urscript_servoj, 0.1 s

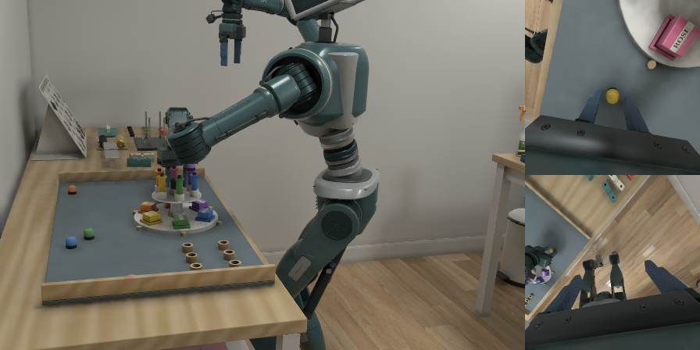R joints 139 42 -109 106 -52 96 -120, 378 -174 389, 0 0 -100, 0 -100 0, 110. L joints 55 43 -71 110 -116 93 19, 405 170 40, 0 0 -100, 68 73 0, 40. Torso joints 401. Base. Camera -329 1688 557, 29 -92 -27, -95 -31 4
servoj([2.4220, 0.7337, -1.8984, 1.8473, -0.9110, 1.6731, -2.0992]) # right
rq_move(0) # right
servoj([0.9560, 0.7501, -1.2384, 1.9234, -2.0201, 1.6203, 0.3371]) # left
rq_move(163) # left
set_torso([0.401])
set_base([0.000, 0.000, 0.0000])

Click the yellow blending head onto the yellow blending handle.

servoj([0.9388, 0.7470, -1.2495, 1.9089, -2.0415, 1.5966, 0.3309]) # left
